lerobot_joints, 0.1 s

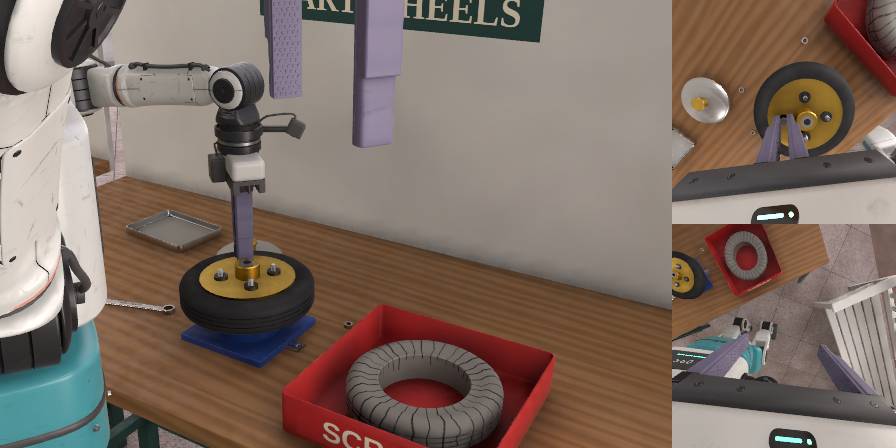R joints -2 138 47 93 148 -115 40, 280 -277 492, 0 0 -100, 0 -100 0, 128. L joints 82 61 -78 116 88 -96 45, 407 274 120, 0 0 -100, -15 -99 0, 12. Torso joints 362. Base. Camera 53 -747 620, 41 82 -39, 90 -44 1
{"right_j1.pos": -1.8, "right_j2.pos": 137.9, "right_j3.pos": 47.2, "right_j4.pos": 93.0, "right_j5.pos": 148.1, "right_j6.pos": -115.5, "right_j7.pos": 40.1, "right_grip.pos": 100, "left_j1.pos": 81.6, "left_j2.pos": 61.2, "left_j3.pos": -77.8, "left_j4.pos": 115.7, "left_j5.pos": 88.5, "left_j6.pos": -96.2, "left_j7.pos": 45.4, "left_grip.pos": 9, "t1.pos": 362.1, "forward.pos": 0.0, "left.pos": 0.0, "turn_left.pos": 0.0}

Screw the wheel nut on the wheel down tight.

{"right_j1.pos": -1.8, "right_j2.pos": 137.9, "right_j3.pos": 47.3, "right_j4.pos": 93.0, "right_j5.pos": 148.1, "right_j6.pos": -115.5, "right_j7.pos": 40.1, "right_grip.pos": 100, "left_j1.pos": 80.9, "left_j2.pos": 61.3, "left_j3.pos": -76.9, "left_j4.pos": 115.9, "left_j5.pos": 88.3, "left_j6.pos": -96.5, "left_j7.pos": 17.2, "left_grip.pos": 0, "t1.pos": 362.2, "forward.pos": 0.1, "left.pos": 0.1, "turn_left.pos": 0.0}
